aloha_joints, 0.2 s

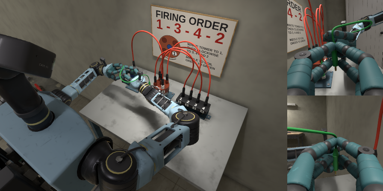R joints 75 18 -105 75 53 39 115, 535 147 204, 20 95 22, 98 -21 0, 0, tips 18 -3 132, 19 8 132, -19 12 131, -19 -11 130. L joints 30 22 -6 61 126 -93 -3, 536 167 184, 4 -97 25, -100 -6 -8, 0, tips 19 7 131, 19 -7 130, -19 -12 131, -19 12 131. Torso joints 729. Base. Camera -8 -402 799, 54 44 -72, 57 -82 -7
[0.530, 0.385, -0.096, 1.059, 2.203, -1.630, -0.049, 0.00, 0.019, 0.007, 0.131, 0.019, -0.007, 0.130, -0.019, -0.012, 0.131, -0.019, 0.012, 0.131, 1.301, 0.312, -1.836, 1.306, 0.932, 0.689, 2.005, 0.00, 0.018, -0.003, 0.132, 0.019, 0.008, 0.132, -0.019, 0.012, 0.131, -0.019, -0.011, 0.130, 0.729, 0.000, 0.000, 0.000]

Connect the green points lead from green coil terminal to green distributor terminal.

[0.530, 0.385, -0.096, 1.059, 2.203, -1.630, -0.049, 0.00, 0.019, 0.005, 0.130, 0.019, -0.004, 0.129, -0.019, -0.005, 0.129, -0.019, 0.006, 0.129, 1.301, 0.312, -1.836, 1.306, 0.932, 0.688, 2.005, 0.00, 0.018, 0.023, 0.114, 0.019, -0.029, 0.105, -0.019, -0.020, 0.110, -0.019, 0.020, 0.110, 0.729, 0.000, 0.000, 0.000]
